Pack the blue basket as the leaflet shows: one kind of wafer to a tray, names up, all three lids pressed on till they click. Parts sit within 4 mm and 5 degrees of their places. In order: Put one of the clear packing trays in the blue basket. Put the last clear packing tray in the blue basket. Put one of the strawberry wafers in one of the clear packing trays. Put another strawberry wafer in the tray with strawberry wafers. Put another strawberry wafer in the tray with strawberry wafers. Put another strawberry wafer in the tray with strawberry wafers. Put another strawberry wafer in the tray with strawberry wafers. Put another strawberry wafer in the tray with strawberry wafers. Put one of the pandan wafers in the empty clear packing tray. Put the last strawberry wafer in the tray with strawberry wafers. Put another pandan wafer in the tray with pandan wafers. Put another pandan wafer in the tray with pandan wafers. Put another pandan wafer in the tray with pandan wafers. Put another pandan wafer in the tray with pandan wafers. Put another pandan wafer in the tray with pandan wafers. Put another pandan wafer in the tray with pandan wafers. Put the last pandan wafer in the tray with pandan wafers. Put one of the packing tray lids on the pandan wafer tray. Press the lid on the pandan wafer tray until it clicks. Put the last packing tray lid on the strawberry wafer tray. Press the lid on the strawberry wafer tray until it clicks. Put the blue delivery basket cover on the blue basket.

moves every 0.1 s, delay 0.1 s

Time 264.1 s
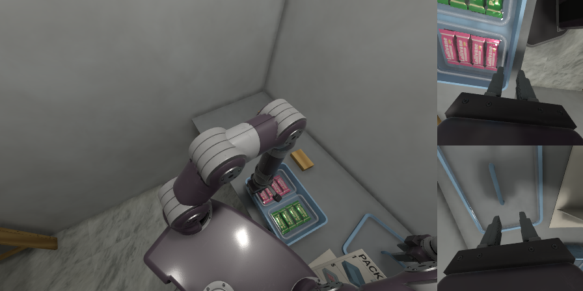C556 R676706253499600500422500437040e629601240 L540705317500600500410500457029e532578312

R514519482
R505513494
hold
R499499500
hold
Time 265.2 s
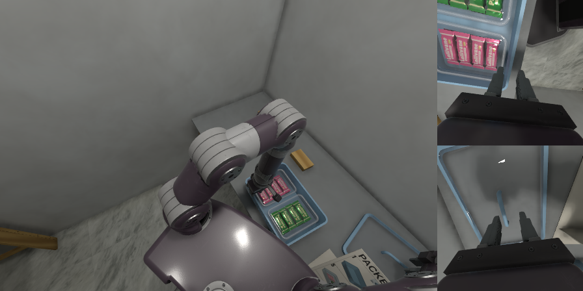C556 R682711247500600499423500436040e631608238 L540705317500600500410500457029e532578313

hold
L498500500
hold
R499501500500500500486
R503510503
R507521507
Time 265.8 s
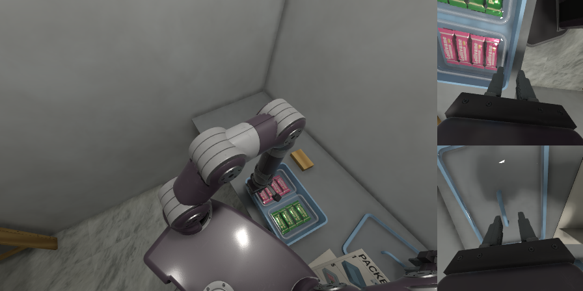C556 R684715248500600499423499436026e631612238 L540705318500600500410500457029e532579313

R507527508500499499500
R507529506
R504524503
R500518501
R498509500
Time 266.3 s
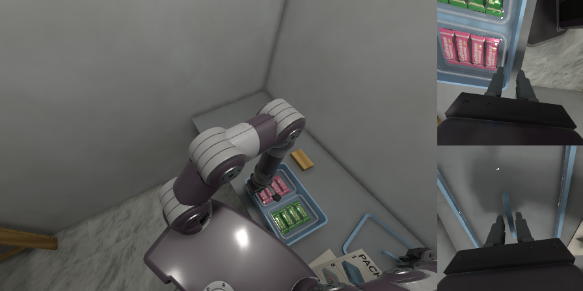C556 R686728250500600499424500435026e629632239 L540705318500600500410500457029e531579313

hold
hold
hold
hold
R499498500500500500474
hold
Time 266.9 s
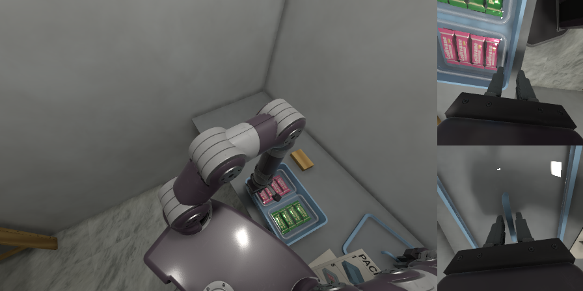C556 R686728250500600499424500435012e629634239 L540705318500600500410500457029e532579313

R498499500
hold
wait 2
L509500504
L518501508
Re501502500 L517502509e520502509
